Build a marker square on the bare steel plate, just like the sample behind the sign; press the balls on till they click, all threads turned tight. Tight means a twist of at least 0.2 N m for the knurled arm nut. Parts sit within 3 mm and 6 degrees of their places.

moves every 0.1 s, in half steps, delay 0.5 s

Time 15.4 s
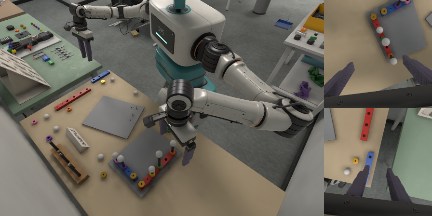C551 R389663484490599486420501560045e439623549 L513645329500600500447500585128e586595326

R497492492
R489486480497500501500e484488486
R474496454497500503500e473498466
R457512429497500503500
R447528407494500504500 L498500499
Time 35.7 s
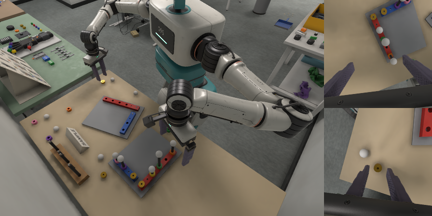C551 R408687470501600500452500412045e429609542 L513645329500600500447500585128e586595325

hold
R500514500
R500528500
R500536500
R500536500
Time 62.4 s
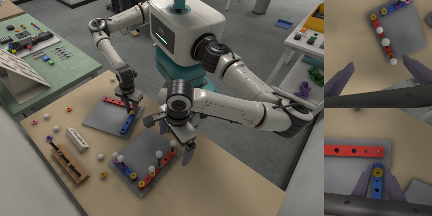C551 R463691402500600500594500465033e426608466 L513645329500600500447500585128e586595325

hold
R500500500500500500487
hold
hold
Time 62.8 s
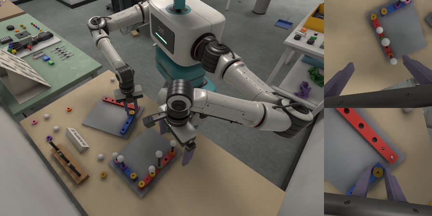C551 R463691402500600500595500532033e426605466 L513645329500600500447500585128e586595325

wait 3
R500500500500526500500
R500500500500570500495
R500500500500598500500
R500500500500606500500
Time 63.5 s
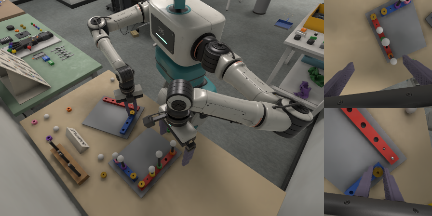C551 R463691402500600500594500534025e426605465 L513645329500600500447500585128e586595325

R500500500500608500500
R500500500500610500500e503522503
R500500500500610500500
R500500500500610500500
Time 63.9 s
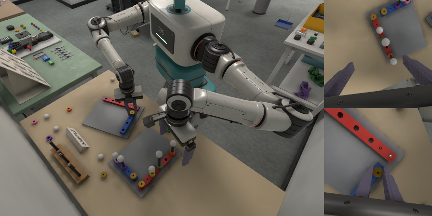C551 R463691402500600500600500509025e426606466 L513645329500600500447500585128e586595325

R500500500500608500500
R500500500500608500500
R500500500500610500500
R500500500500610500500
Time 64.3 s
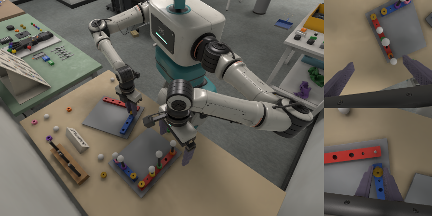C551 R463691402500600500575500433025e426610466 L513645329500600500447500585128e586595326

R500500500500608500500
R500500500500608500500
R500500500500608500500
R500500500500610500500
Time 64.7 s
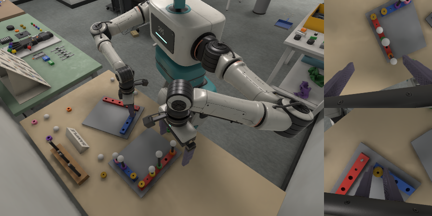C551 R463691402500600500501500400025e426613467 L513645329500600500447500585128e586595326

R500500500500610500500
R500500500500608500500
R500500500500608500500
R500500500500608500500
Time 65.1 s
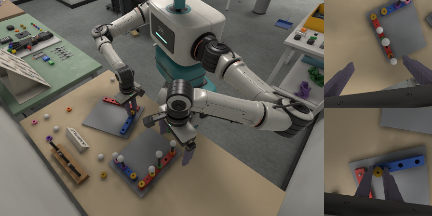C551 R463691402500600500427500432025e427617468 L513645329500600500447500585128e586595326

R500500500500610500500
R500500500500610500500
R500500500500608500500
R500500500500608500500
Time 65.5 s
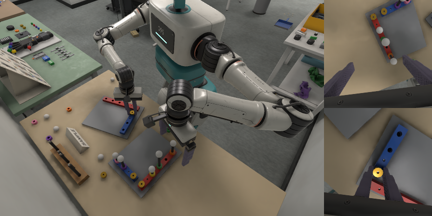C551 R463691402500600500400500509025e428622469 L513645329500600500447500585128e586595326

R500500500500608500500
R500500500500608500500
R500500500500610500500
R500500500500610500500
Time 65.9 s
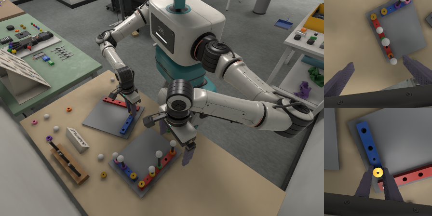C551 R463691402500600500440500580025e430627470 L513645329500600500447500585128e586595326

R500500500500584500500
R500500500500540500500
hold
hold
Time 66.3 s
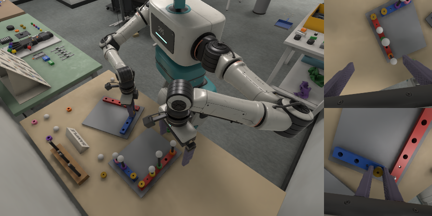C551 R463691402500600500518500598025e433633471 L513645329500600500447500585128e586595326

R500500500500500500510
R500500500500500500508
hold
hold
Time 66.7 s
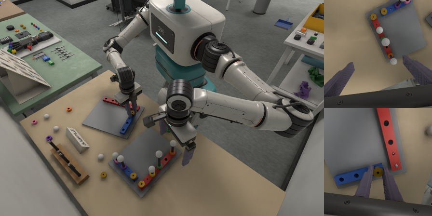C551 R463691402500600500570500571025e436637471 L513645329500600500447500585128e586595326

R500500500500492500500
R500500500500454500500
R500500500500412500500
R500498500500396500500
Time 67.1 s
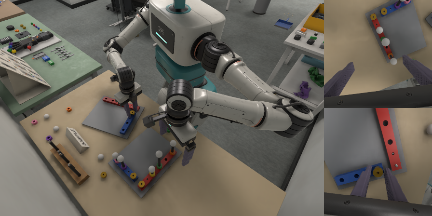C551 R463691402500600500570500571035e436637471 L513645329500600500447500585128e586595326

R500498500500394500500
R500500500500392500500
R500500500500392500500
R500500500500394500500e491480496
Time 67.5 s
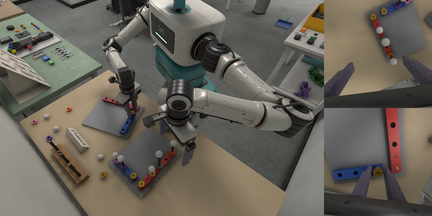C551 R463691402500600500551500586033e435636471 L513645329500600500447500585128e586595326

R500500500500394500500
R502500501500392500500
R500500500500392500500
R500500500501392498500
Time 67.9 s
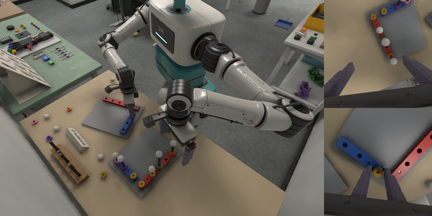C551 R463691402500600500472500596033e431629471 L513645329500600500447500585128e586595326

R500500500500394500500
R500500500500394500500
R500500500500392500500
R500498500500392500500
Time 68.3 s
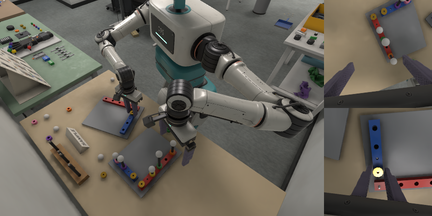C551 R463691402500600500411500545033e429624470 L513645329500600500447500585128e586595326

R500500500501392498500
R500500500501394498500
R500500500500394500500
R500498500500392500500
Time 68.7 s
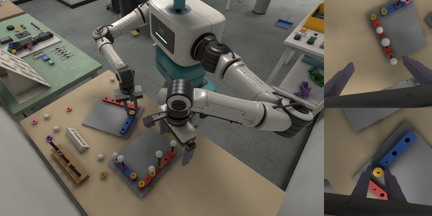C551 R463691402500600500406500465033e427619469 L513645329500600500447500585128e586595325

R500500500500392500500
R500500500500392500500
R500500500500400500500
R500500500500438500500
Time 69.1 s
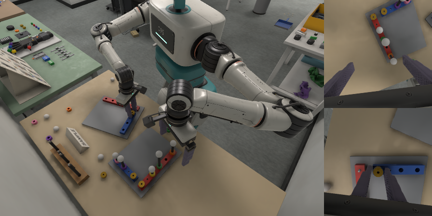C551 R463691403501600500461500408033e426615468 L513645329500600500447500585128e586595325

hold
hold
R500500500500500500467
hold
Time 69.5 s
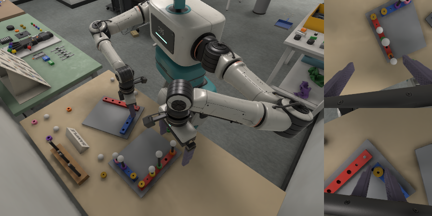C551 R463691403500600500541500409033e426611467 L513645329500600500447500585128e586595325

hold
hold
R500500500500508500500
R500500500500544500500
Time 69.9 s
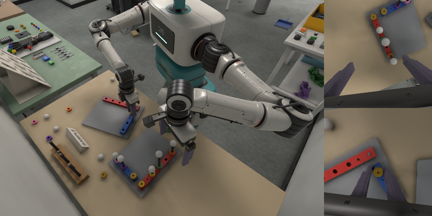C551 R463691403500600500557500418033e426610467 L513645329500600500447500585128e586595325

R500500500500582500500
R500500500500598500500
R500500500500600500500
R500500500500600500500
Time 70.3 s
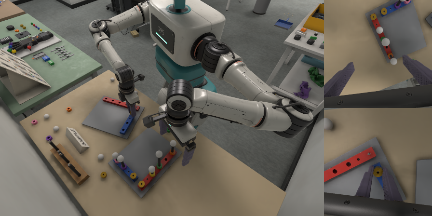C551 R463691402500600500556500417023e426610467 L513645329500600500447500585128e586595326

R500500500500600500500
R500500500500600500500
R500500500500602500500
R500500500500602500500e504524506
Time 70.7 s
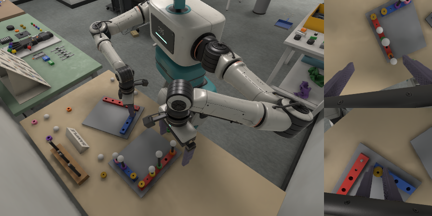C551 R463691402500600500499500400023e426612467 L513645329500600500447500585128e586595326

R500500500500600500500
R500500500500600500500
R500500500500600500500
R500500500500602500500
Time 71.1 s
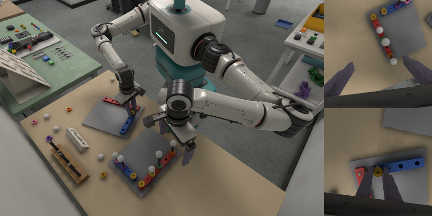C551 R463691402500600500430500429023e427615468 L513645329500600500447500585128e586595326

R500500500500602500500
R500500500500604500500
R500500500500606500500
R500500500500606500500
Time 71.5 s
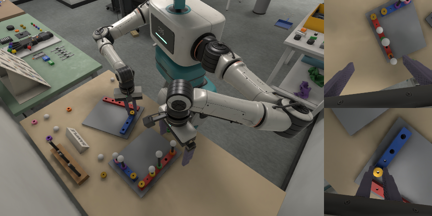C551 R463691402500600500400500497023e428620469 L513645329500600500447500585128e586595325

R500500500500604500500
R500500500500604500500
R500500500500596500500
R500500500500560500500
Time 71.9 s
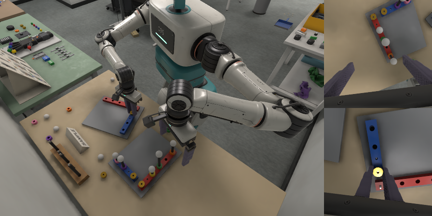C551 R463691402500600500426500567025e429624470 L513645329500600500447500585128e586595325

R500500500500524500500
hold
hold
R500500500500538500500
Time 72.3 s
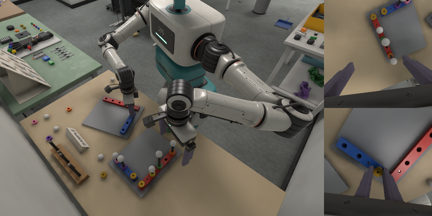C551 R463691402500600500493500600025e431630470 L513645329500600500447500585128e586595325

R500500500500568500500
R500500500500550500500
hold
hold
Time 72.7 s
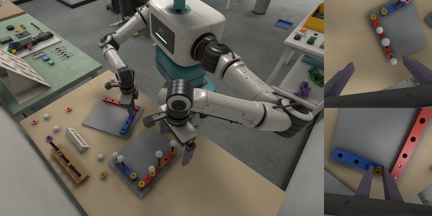C551 R463691402500600500511500599025e432631471 L513645329500600500447500585128e586595325

hold
hold
hold
R503500499e505506498
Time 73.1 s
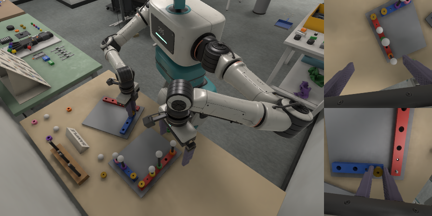C551 R463691402500600500543500590023e433634471 L513645329500600500447500585128e586595325

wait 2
R503500499500536500500
R503500499500566500500
R500500500500552500500
R499500502
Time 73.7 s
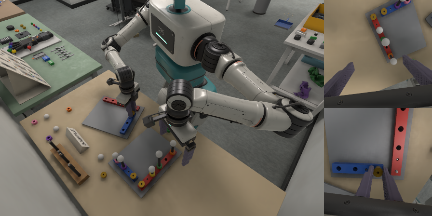C551 R463691402500600500544500590023e434635471 L513645329500600500447500585128e586595325

hold
hold
R499500502500504500511
hold
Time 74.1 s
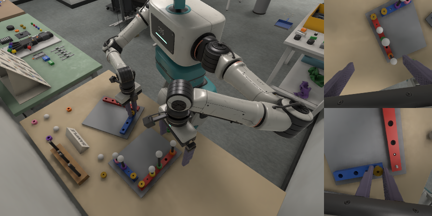C551 R463691402500600500566500575024e435637471 L513645329500600500447500585128e586595325

hold
hold
hold
hold
hold
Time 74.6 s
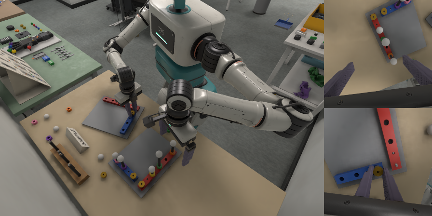C551 R463691402500600500570500572024e436637471 L513645329500600500447500585128e586595326

hold
hold
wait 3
R500486500 L492490499500498500500
R499472502 L481482498500494500460
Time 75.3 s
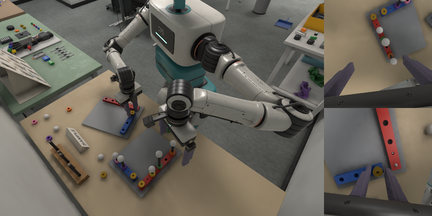C551 R463691402500600500570500571035e436638471 L513645329500600500447500585128e586595325

R494456513 L454488495500488500460
R486444531e471466516 L425502491500480500460
R473438556e445432541 L400516489500474500500
R465436581e435414568 L385526489500470500460
R461440594503502499500e440410587 L380534489497468501460
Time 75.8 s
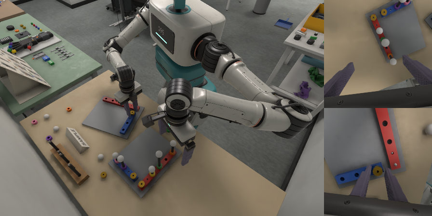C551 R463689402500600500570500571035e435637471 L512643329500600500446500584128e585595325

R458444600e455422598 L381540487497466501466
R456446601501502498500e470428607 L384544486499466502500
R456450601501502498500e485442614 L384546486499468502500
R457454603503502499500 L386550487498470504500
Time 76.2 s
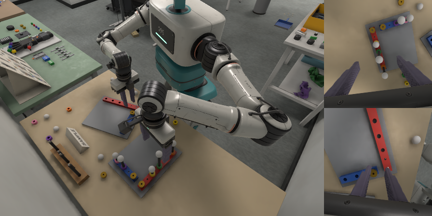C551 R459676412499600499570501571035e428629476 L494645327500600501433500574087e570595319

R456456605503502499500 L387552488498470504500
R454456604 L401556487497472501500
R454458604503502499500 L417558490497478501500
R453462606 L447564492498486504500
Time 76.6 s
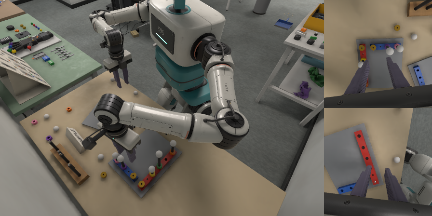C551 R449664433499600499571501570035e418611497 L468654325501600501417501555046e544596318

R453464606500502500500 L475572493498494504500
R455466607500502500500 L493578495
R455470607502502501500 L498576499
R453474606 L500558500
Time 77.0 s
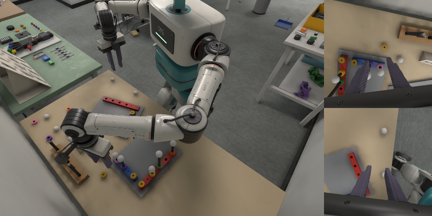C551 R440654456500600499572501569035e421604524 L445666322502600501407501536046e521600323

R455480602503502499500 L501534498
R461492588 L501514498
R469504570502502501500
R481512544
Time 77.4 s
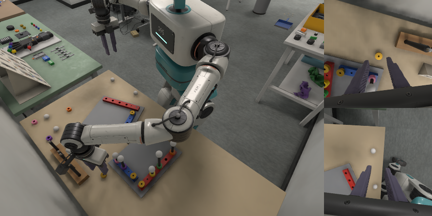C551 R429646480500600499573501568035e434599550 L440682322501600500405501532046e514607328

R490516522 L500500500
R497512507 L498500499500498500500
hold
R500500500 L500500500
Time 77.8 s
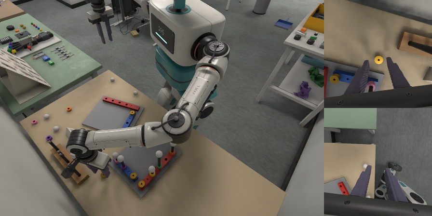C551 R420643501500600499574500567035e451595565 L440688322500600500405500532046e514610329

hold
L500502500
L499514502
L498526505
